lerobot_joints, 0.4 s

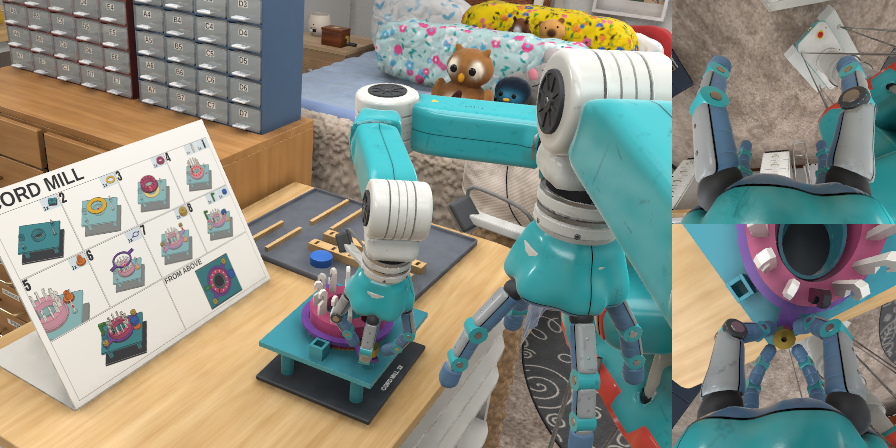R joints 82 48 -72 121 -96 98 107, 379 -166 836, 5 -18 -98, -95 29 -10, 29, tips 0 -20 121, 22 0 122, 0 22 123, -22 0 123. L joints 107 62 -58 126 -57 98 2, 303 160 1045, 0 0 -100, 0 -100 0, 126, tips 0 73 123, 73 0 123, 0 -73 123, -73 0 123. Torso joints 338. Base. Camera 520 581 1380, -10 -89 -44, -99 9 5
{"right_j1.pos": 81.6, "right_j2.pos": 47.9, "right_j3.pos": -72.3, "right_j4.pos": 121.0, "right_j5.pos": -96.2, "right_j6.pos": 98.1, "right_j7.pos": 107.0, "right_grip.pos": 23, "right_thumb_x.pos": 0.0, "right_thumb_y.pos": -19.9, "right_thumb_z.pos": 121.5, "right_index_x.pos": 22.2, "right_index_y.pos": 0.0, "right_index_z.pos": 121.9, "right_middle_x.pos": 0.0, "right_middle_y.pos": 22.3, "right_middle_z.pos": 122.5, "right_ring_x.pos": -22.2, "right_ring_y.pos": 0.0, "right_ring_z.pos": 122.7, "left_j1.pos": 106.7, "left_j2.pos": 62.0, "left_j3.pos": -58.5, "left_j4.pos": 125.7, "left_j5.pos": -57.0, "left_j6.pos": 98.4, "left_j7.pos": 2.4, "left_grip.pos": 100, "left_thumb_x.pos": 0.0, "left_thumb_y.pos": 72.7, "left_thumb_z.pos": 123.1, "left_index_x.pos": 72.8, "left_index_y.pos": 0.0, "left_index_z.pos": 123.1, "left_middle_x.pos": 0.0, "left_middle_y.pos": -72.8, "left_middle_z.pos": 123.1, "left_ring_x.pos": -72.8, "left_ring_y.pos": 0.0, "left_ring_z.pos": 123.1, "t1.pos": 338.4, "forward.pos": 0.0, "left.pos": 0.0, "turn_left.pos": 0.0}

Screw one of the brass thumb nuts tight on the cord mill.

{"right_j1.pos": 83.1, "right_j2.pos": 48.4, "right_j3.pos": -74.3, "right_j4.pos": 121.1, "right_j5.pos": -95.5, "right_j6.pos": 95.8, "right_j7.pos": 54.5, "right_grip.pos": 27, "right_thumb_x.pos": 0.0, "right_thumb_y.pos": -23.8, "right_thumb_z.pos": 122.9, "right_index_x.pos": 23.3, "right_index_y.pos": 0.0, "right_index_z.pos": 123.1, "right_middle_x.pos": 0.0, "right_middle_y.pos": 23.5, "right_middle_z.pos": 122.6, "right_ring_x.pos": -23.3, "right_ring_y.pos": 0.0, "right_ring_z.pos": 122.6, "left_j1.pos": 106.7, "left_j2.pos": 62.0, "left_j3.pos": -58.5, "left_j4.pos": 125.7, "left_j5.pos": -57.0, "left_j6.pos": 98.3, "left_j7.pos": 2.4, "left_grip.pos": 100, "left_thumb_x.pos": 0.0, "left_thumb_y.pos": 72.7, "left_thumb_z.pos": 123.1, "left_index_x.pos": 72.8, "left_index_y.pos": 0.0, "left_index_z.pos": 123.1, "left_middle_x.pos": 0.0, "left_middle_y.pos": -72.8, "left_middle_z.pos": 123.1, "left_ring_x.pos": -72.8, "left_ring_y.pos": 0.0, "left_ring_z.pos": 123.1, "t1.pos": 338.8, "forward.pos": 0.0, "left.pos": -0.2, "turn_left.pos": 0.0}
